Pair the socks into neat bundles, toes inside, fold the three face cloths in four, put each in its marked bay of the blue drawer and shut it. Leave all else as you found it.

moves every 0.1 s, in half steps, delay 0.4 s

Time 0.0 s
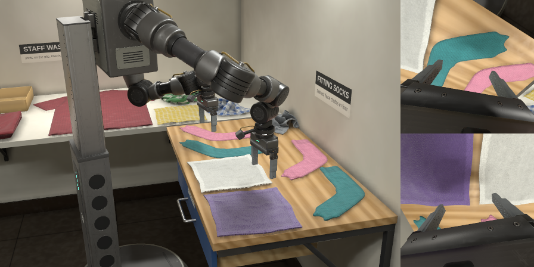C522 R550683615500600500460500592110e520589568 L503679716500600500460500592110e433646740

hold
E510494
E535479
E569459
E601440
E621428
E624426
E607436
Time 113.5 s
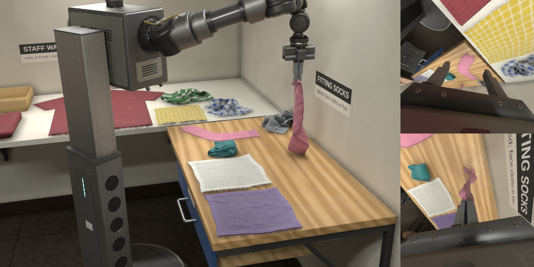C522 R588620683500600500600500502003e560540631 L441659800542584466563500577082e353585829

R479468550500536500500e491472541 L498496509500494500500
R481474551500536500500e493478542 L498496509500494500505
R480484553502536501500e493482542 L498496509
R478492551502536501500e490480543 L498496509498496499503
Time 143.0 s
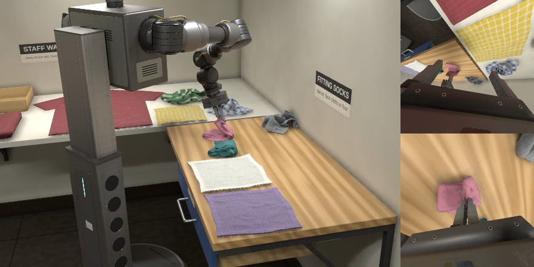C522 R517687748528596493595471485005e532584720 L439655811550582473548500588109e344582827

R496518499502506494500
hold
R500502500
hold
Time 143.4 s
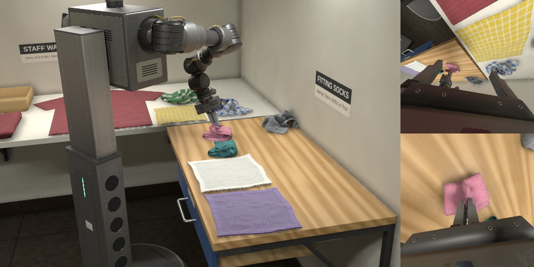C522 R513693748535593491591464478005e524590725 L438655811550582473548500588109e343582827

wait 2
R494504501500500503500
R489510501501500506513
R482510504
R478506506500500503529
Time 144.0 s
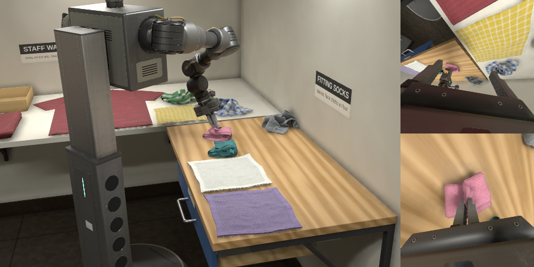C522 R513694748536593491590463477005e523591725 L439655811550582473548500588109e343582827

R474504508
R472504506500500500504
R468504508
R465502509
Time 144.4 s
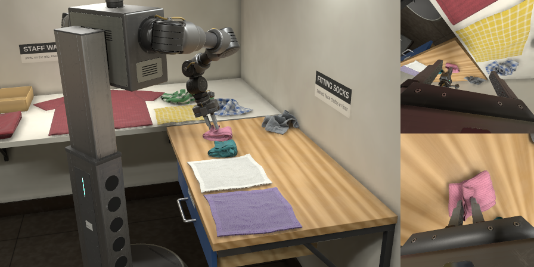C522 R510696749533594491591466477032e522593725 L439655811550582473548500588109e343582826

R464500510
R468496508
R475484506
R486470505e489466514
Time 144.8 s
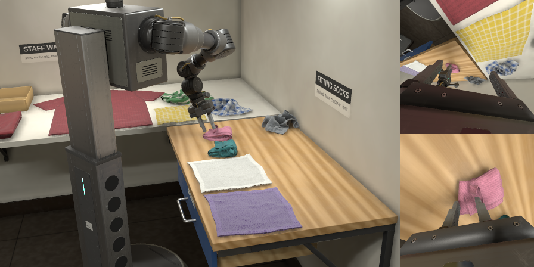C522 R503697750533594491591466477036e517594728 L438655811550582473548500588109e343582826

R489442504e494436518
R492416501500500503503e505414514
R498406486501494511500e539404492
R509410469503488520503e565394472 Le500500500
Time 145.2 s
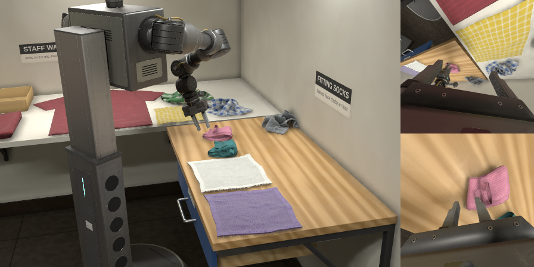C522 R498694752533594491591466477036e514592730 L438655811550582473548500588109e343582827

R520428447503486522500e583410451
R530440432503486522500e591432434
R535452421503488520500
R539462416502490517503
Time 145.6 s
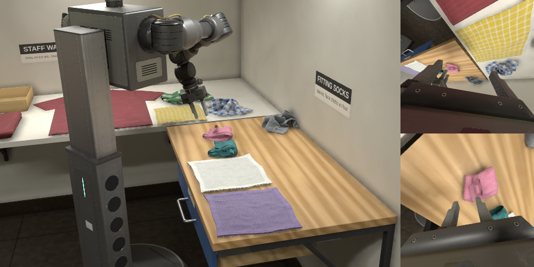C522 R498674749526597494595474481039e520573730 L438655811550582473548500588109e343582827

R540472415501492516500
R541478413499492514500
R541482413500492513500
R543486412501492511500
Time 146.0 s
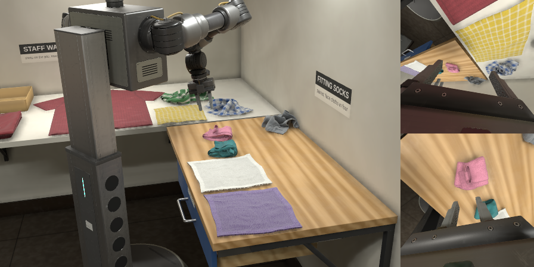C522 R504666735515599498598485488042e538562715 L439655811550582473548500588109e343582826

R546492411501494511500e558494386
R545494416500494510500
R536496434500496507500
R522498459499496504500
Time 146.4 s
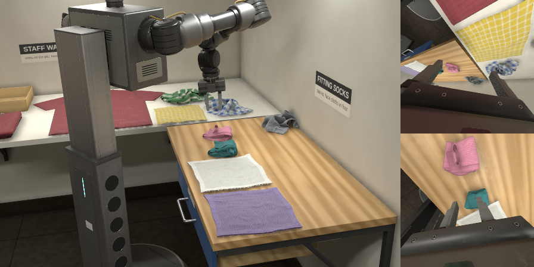C522 R514662715505600500600495494042e554560694 L439655811550582473548500588109e343582826

R509500482
hold
hold
hold
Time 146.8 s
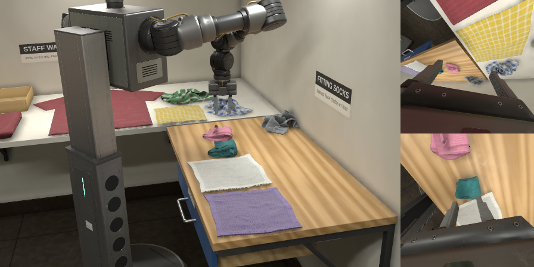C522 R520661704500600500600500497042e562559674 L439655811550582473548500588109e343583826

hold
B502500496
B509500483
B520499465
